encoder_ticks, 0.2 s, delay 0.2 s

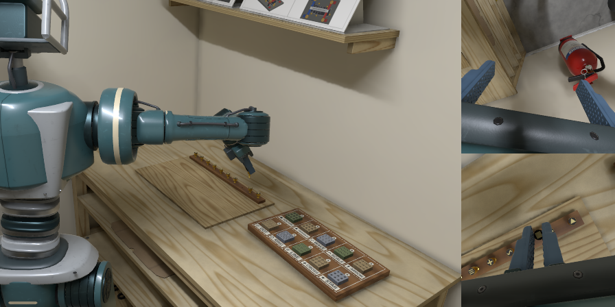R joints 72 83 -89 97 -125 75 96, 421 -577 983, 15 -47 -87, -95 -31 0, 12. L joints 157 37 -113 101 -36 102 -121, 317 156 1372, 0 0 -100, 0 100 0, 110. Torso joints 491. Base. Camera -1032 -379 1688, 91 -8 -41, -7 -100 5
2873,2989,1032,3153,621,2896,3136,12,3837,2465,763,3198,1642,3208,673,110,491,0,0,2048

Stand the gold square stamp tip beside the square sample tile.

2855,3159,1041,3186,660,2819,3031,8,3837,2465,763,3198,1642,3208,673,110,491,0,0,2048
